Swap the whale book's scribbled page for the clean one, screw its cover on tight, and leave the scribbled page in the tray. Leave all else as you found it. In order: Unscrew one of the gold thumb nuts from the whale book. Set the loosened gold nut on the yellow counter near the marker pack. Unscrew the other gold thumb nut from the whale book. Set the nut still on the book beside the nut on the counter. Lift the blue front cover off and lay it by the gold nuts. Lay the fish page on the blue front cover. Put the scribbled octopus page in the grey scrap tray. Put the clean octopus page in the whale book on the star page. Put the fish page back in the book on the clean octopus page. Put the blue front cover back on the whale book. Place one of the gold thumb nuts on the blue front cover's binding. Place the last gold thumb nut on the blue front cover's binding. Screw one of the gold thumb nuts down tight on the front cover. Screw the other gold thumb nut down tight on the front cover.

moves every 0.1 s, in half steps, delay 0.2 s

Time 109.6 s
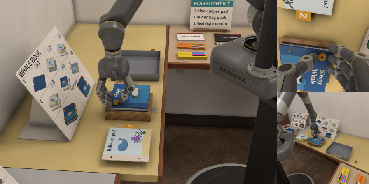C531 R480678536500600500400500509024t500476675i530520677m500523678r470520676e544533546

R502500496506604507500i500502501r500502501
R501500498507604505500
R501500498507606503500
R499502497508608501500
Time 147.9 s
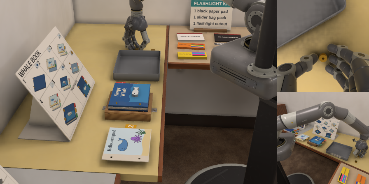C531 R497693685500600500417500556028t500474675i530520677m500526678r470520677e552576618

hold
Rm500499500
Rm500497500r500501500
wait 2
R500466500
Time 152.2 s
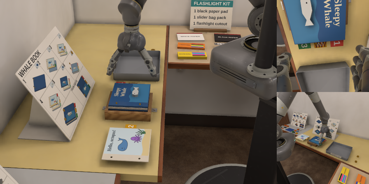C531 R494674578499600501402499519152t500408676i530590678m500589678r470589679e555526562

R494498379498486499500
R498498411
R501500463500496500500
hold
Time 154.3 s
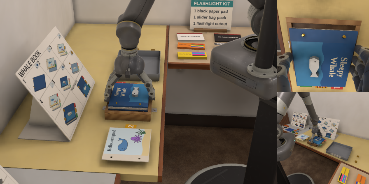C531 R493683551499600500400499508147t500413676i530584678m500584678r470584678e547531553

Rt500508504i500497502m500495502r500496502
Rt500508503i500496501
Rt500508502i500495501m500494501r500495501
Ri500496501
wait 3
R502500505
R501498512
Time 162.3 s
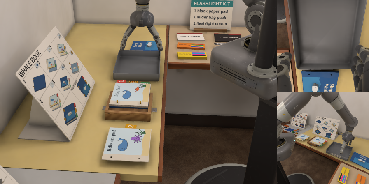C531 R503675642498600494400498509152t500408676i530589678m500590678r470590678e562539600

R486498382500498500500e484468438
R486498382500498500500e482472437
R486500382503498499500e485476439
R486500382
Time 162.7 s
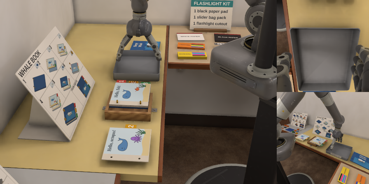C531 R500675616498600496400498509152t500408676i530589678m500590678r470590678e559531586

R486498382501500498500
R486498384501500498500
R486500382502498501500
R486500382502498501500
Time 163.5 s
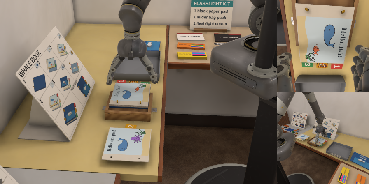C531 R495675566498600500400498508152t500408676i530589678m500590678r470590678e554526561

R499500502
hold
R500502504
R503514528
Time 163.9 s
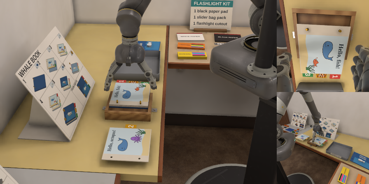C531 R494675558499600500400499508152t500408676i530589678m500590678r470590678e553526556

R504528550
R503532552
R503530538
R502526521
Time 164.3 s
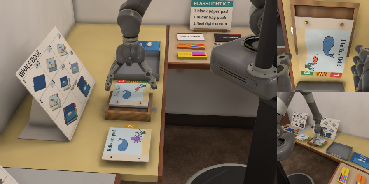C531 R494678564499600500400499508152t500408676i530589678m500590678r470590678e552528560

R501522507502500501500
R499512502
R500504500
hold
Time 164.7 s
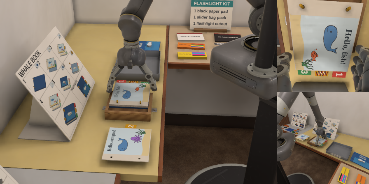C531 R494684569499600500400499508152t500408676i530589678m500590678r470590678e548531563

Rt500504500i500496500m500495500r500496500
Rt500505500i500495500r500495500
Rm500495500r500495500
Rt500504500i500495500m500497500r500496500
Rt500501501i500499501m500499501r500500501
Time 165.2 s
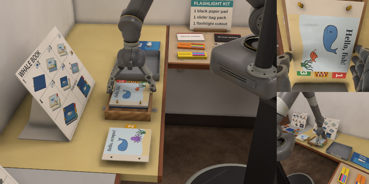C531 R494684569499600500400499508150t500411676i530587678m500585678r470586678e548532563

Rt500505502i500499501m500498501r500499501
Rt500508504i500497502m500496502r500497502
Rt500508503
Rt500508502i500496501m500495501r500496501
R500498500
R500494500
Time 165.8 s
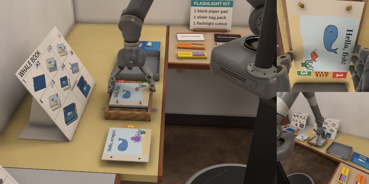C531 R494684569499600500400499508146t500414677i530584679m500584679r470584679e548531563

hold
hold
hold
R500498500t500509503i500496501m500494502r500495501
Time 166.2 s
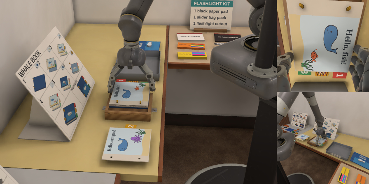C531 R494683569499600500400499508146t500414677i530584679m500583678r470584679e548531563

R500496500t500513504i500494502m500492503r500493502
R500492500t500514504
R500490500t500515504i500493502m500491502r500492502
R500488500
R500484500
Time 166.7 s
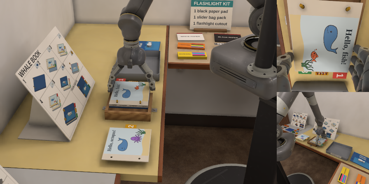C531 R494682569499600500400499508145t500415677i530583679m500583679r470583679e549531563

R502478501i500494501
R502478501
R500486500
hold
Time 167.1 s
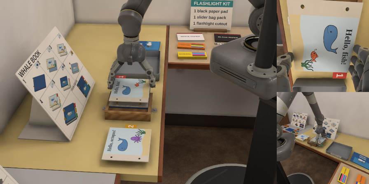C531 R495678569499600500400499508145t500414677i530583679m500583679r470583679e551528562

hold
hold
R508496545497500501500
R515492590
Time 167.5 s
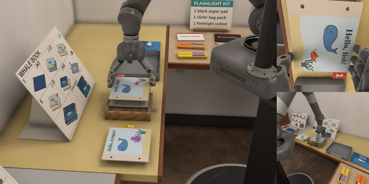C531 R494677569499600500400499508145t500414677i530583679m500583679r470583679e552528562

R518494608496502500500
R518498608
R517498606497500501500
R516498608497500501500
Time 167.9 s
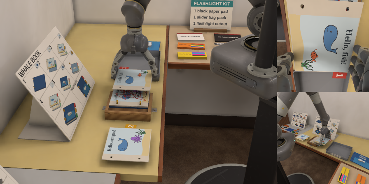C531 R497676588498600498400499508145t500414677i530583679m500583679r470583679e555528572

R518500608
R518500607498502499500
R518498607497502501500
R518498608
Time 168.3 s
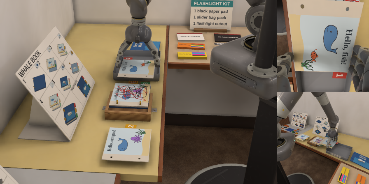C531 R501676615498600496400499509145t500414677i530583679m500583679r470583679e560532588

R516498608497500501500
R515498605
R517500606498502499500
R517500606
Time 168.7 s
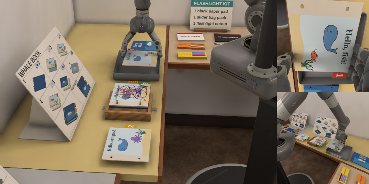C531 R505676639498600494400498509145t500414677i530583679m500583679r470583679e564538601

R516500608497500501500
R518498608
R518498607499502502500
R517500606497502501500
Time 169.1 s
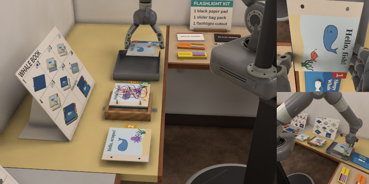C531 R509676663498600491400499509145t500414677i530583679m500583679r470583679e566548612

R517500606
R517502606499500502500
R515508594499500502500
R512518582
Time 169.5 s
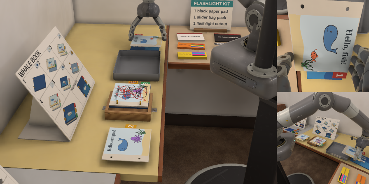C531 R512676684497599489400499510145t500414677i530583679m500583679r470583679e567559620

R509534563500502500500
R506552542
R501554527
R500542520
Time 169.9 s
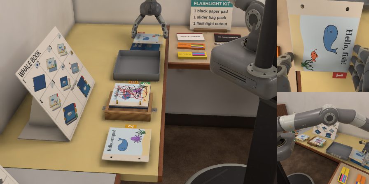C531 R514682700497599488401498511145t500414677i530583679m500583679r470583679e567579629

R501524512
Rt500513503i500495501m500492502
Rt500506502i500498501m500497501r500497501
Rt500499500i500501500m500501500r500501500
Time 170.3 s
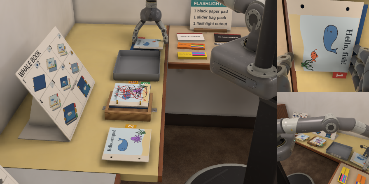C531 R515690704497599488401498511145t500414677i530583679m500583679r470583679e566592631

R498500499500498500500t500498500i500502500m500502500r500502500
Rt500497500i500503500m500503500r500503500
Rt500497500i500504500m500504500r500504500
Rt500497500
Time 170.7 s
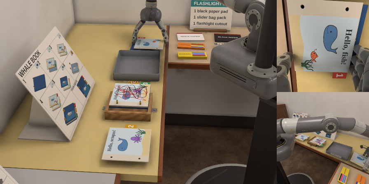C531 R515689704497599488400498510149t500412677i530585679m500585678r470585679e566592631

Ri500503500m500503500r500502500
Rt500498500m500502500r500501500
Rr500501500
hold
Rr500501500
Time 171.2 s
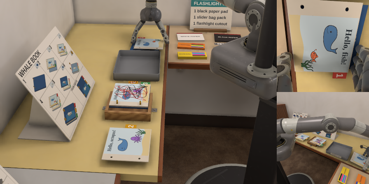C531 R515689704497599488400498510152t500408676i530590678m500590678r470589679e566592631

hold
R500498500t500498499i500502499m500502499r500502499
R501462494500498500500t500490494i500511494m500510494r500510494
R498414484500496500500t500482487i500514491m500514491r500512492
R495416463502488501500t500479485i500520486m500520486r500519487
R491462437502478501500
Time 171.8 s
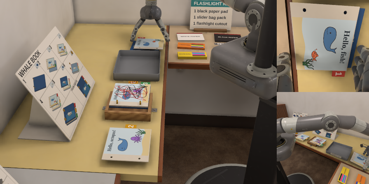C531 R514684703497599488400498509152t500403674i530596676m500595675r470595676e566589630

R488492424500474500500t500492493r500510492
R486496413500470500500t500497497
R484496392501464503500r500502498
R482498378501460503500
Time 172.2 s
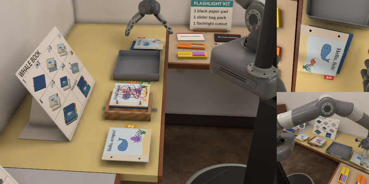C531 R512675686499599490401497488152t500386661i530612663m500612663r470611664e568563623

R482498374502458501500
R482500374502458501500
R482500374501458503500
R482500374501458503500
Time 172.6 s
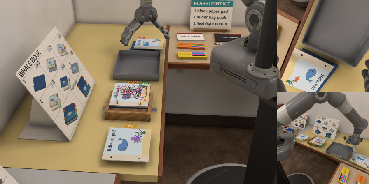C531 R508675662499600491408496461152t500385660i530613663m500612663r470612663e568550615

R483500376502458501500
R481500376502458501500
R481500376499460502500
R483498376499460502500
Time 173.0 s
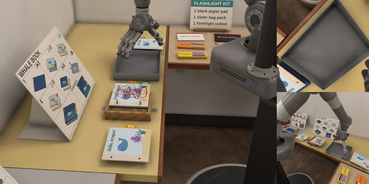C531 R505675634500600494426496433152t500385660i530613663m500612663r470612663e568539605

R483498376501458503500
R481500376501458503500
R481500376502458501500
R482500378502458501500
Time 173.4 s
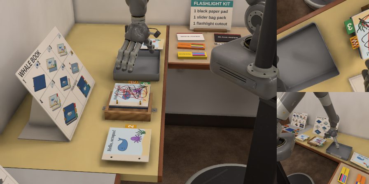C531 R500675602500600495455496411152t500385660i530613663m500612663r470612663e564532592

R481500376501458503500
R483504376501464503500
R482510378501474503500
R487512407499486502500
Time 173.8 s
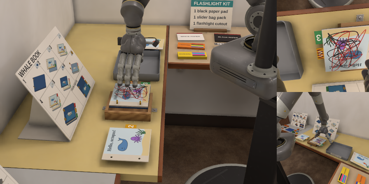C531 R496675577500600497482497402152t500385660i530613663m500612663r470612663e560530584

R493506457500494500500
hold
R501500503
hold
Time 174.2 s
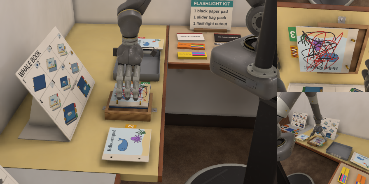C531 R494677562500600498492498400152t500385660i530613663m500612663r470612663e554530576

R500510500
R500530500
R499542502
R499540502
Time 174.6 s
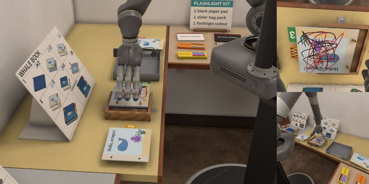C531 R494679562500600498492498400152t500385660i530613663m500612663r470612663e554531576

R500530500
R500522500
R500514500
hold
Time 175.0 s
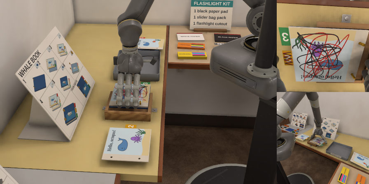C531 R494687562500600497492497400152t500385660i530613663m500612663r470612663e548536577

hold
Rt500504504i500496503m500495504r500495504
Rt500505504i500495503
Rt500506505
Rt500507505i500494504m500494504r500495504
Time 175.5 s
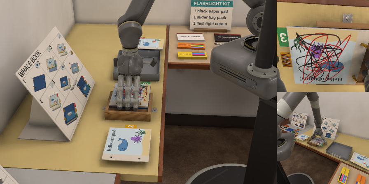C531 R494688562500600498492498400152t500386661i530612664m500612664r470612664e547537577

Ri500496503m500495504r500495504
Rt500501501i500497503
Rt500502501i500502499m500499500r500498501
Rt500505503i500500499m500498500r500497501
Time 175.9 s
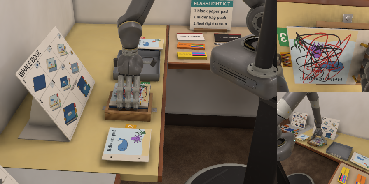C531 R494688562500600497492497400152t500391666i530606668m500606669r470606669e547537577

Rt500509505i500498501m500497501r500496502
Rt500510506i500496502m500495503r500495503
Rr500494503
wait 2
R500500500
R500496500
R500490500
